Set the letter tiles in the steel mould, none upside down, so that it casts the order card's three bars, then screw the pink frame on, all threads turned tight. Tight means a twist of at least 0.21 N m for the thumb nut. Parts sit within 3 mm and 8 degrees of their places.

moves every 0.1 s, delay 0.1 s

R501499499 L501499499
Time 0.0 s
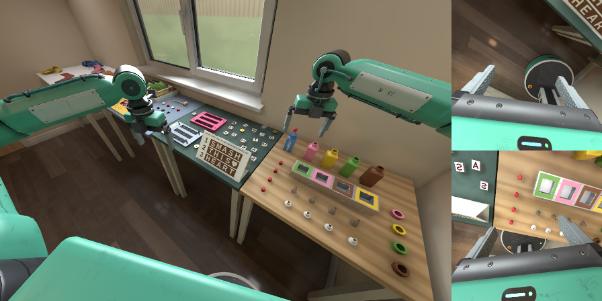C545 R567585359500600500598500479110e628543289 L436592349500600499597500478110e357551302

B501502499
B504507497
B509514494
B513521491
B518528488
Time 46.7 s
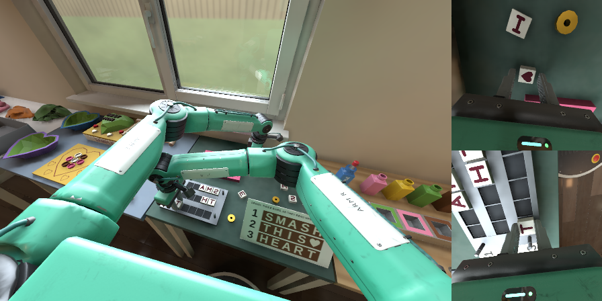C545 R450642318500600500471500404027e543577314 L536646382500600500469500405040e455562343

R501505499
L501499499
hold
hold
R501500499500500500510 L500499499501500501477
hold
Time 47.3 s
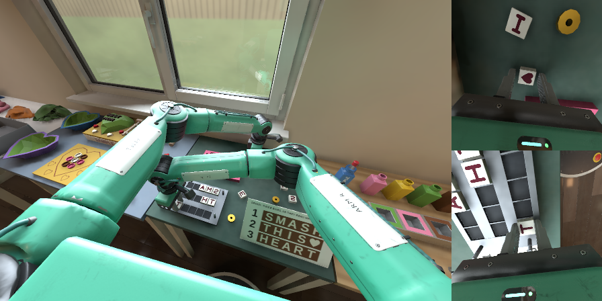C545 R450644318500600500471500404027e543578314 L536647382500600500469500405040e456563344

L501499498500500500500
hold
R501498499 L500498499
R501491499 L500491499
R503482498 L499483499500498500500
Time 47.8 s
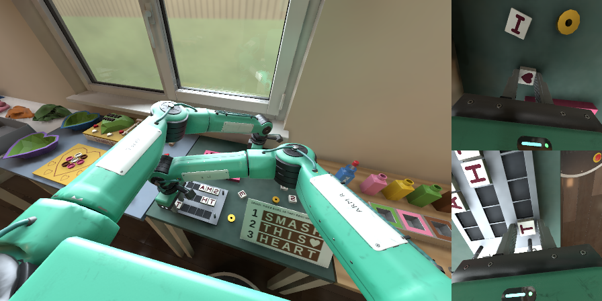C545 R450644318500600500471500404037e543578314 L536647382500600500469500405027e456563343

R512473494500500500503e503494503 L494478497500487500500e493485501
R524468490500499500500e525484506 L486478495500475500500e487478502
R541466488e542480507 L473479491500463500500e472475502
R553465487500499500500 L462483486500456500500e461478502
R559467489 L453487483500453500500e453479500
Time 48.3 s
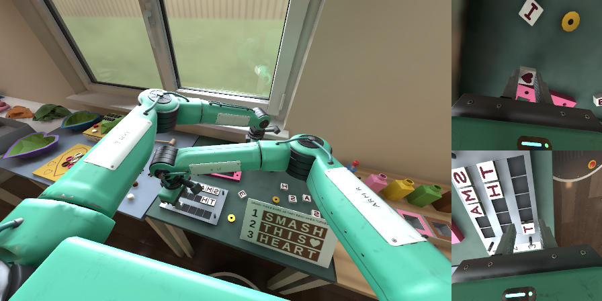C545 R460631315500600500472500404040e553571317 L530638380500600500501500400027e449553344

R561469491500499500500 L451490480499454500500e452480497
R563471495 L450492477499455499500e451481494
R565472498499499499500 L450493475499455500500e453484492
R565475502499498499500 L451495473499455500500e453484489
R566477505 L452496472499455500500
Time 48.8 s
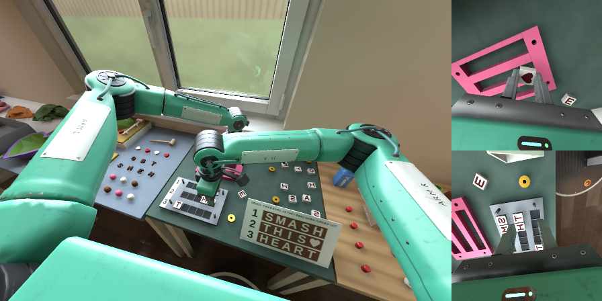C545 R491615313499600501474501404040e584563315 L505633370500600501574500433027e423542342

R566480510 L452497470500456500500
R566482514500499500500 L453498468500456500500e457490483
R565487518 L455499466499455500500
R565491522500499499500 L456500465499455500500e455501480
R563499527499499499500 L457502464499455500500e452516479
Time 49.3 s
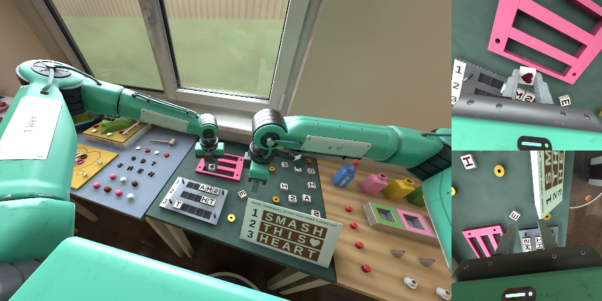C545 R524606319499600501476501403040e616558301 L480631355500600501600500507027e399535333

R560506530 L459503464500454500500e452519477
R554519531500499500500 L462506464500453500500
R548531530 L466508464500454500500e460522475
R539545527500499499500 L474510470499459500500e470523480
R528554522500499499500 L482512479499466500500
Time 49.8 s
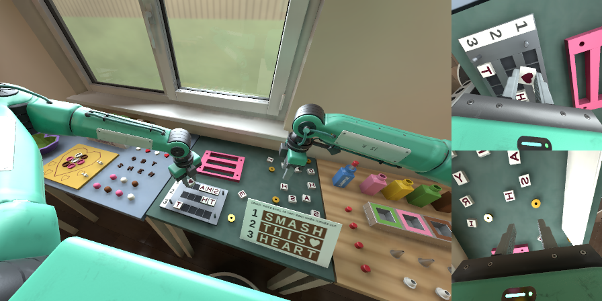C545 R554612335499600500477500403040e633563286 L460634336500600501563499577027e375544321

R516552514 L491511489500477500500
R508544507 L496509495500487500500e496511498
R503530502 L499505498500494500500e499510500
R501519500501499500500 Le501505501
R500508499
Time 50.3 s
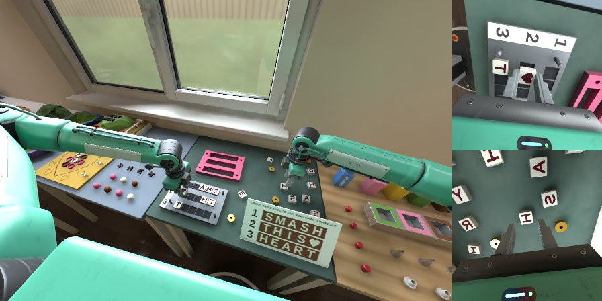C545 R562636342500600499478499402040e634574284 L455639331500600500530500595027e369551316

R500502499
hold
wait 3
R499499499
L500499499
hold
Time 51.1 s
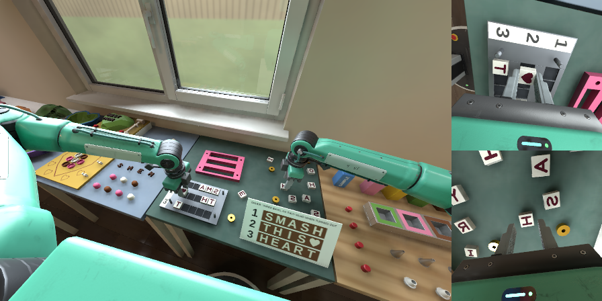C545 R562638342500600500479500402040e634575284 L455639331500600500530500595027e369551317

hold
R500509498 L500501499
R500518498 L500503499
R501520499 L500507499
R501514500 L500509499
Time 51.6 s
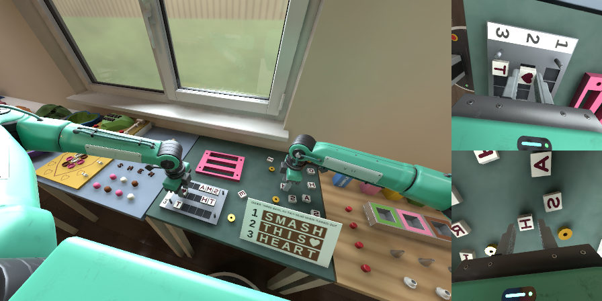C545 R562643342500600500479500402040e634576284 L455640331500600500530500595027e369551317

R500508499 L500510498
R500504498 L500508498
R500501499 L500504499
hold
L500500499
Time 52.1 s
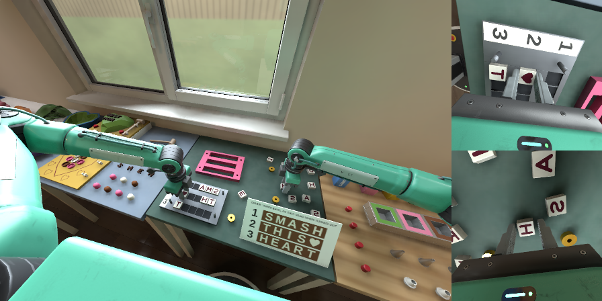C545 R562646342500600500479500402040e634579283 L455644331500600500530500595027e370553318

hold
R500499499500500500477 L500500499500500500510
hold
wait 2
R500498499 L500498499
R500491499 L500492499
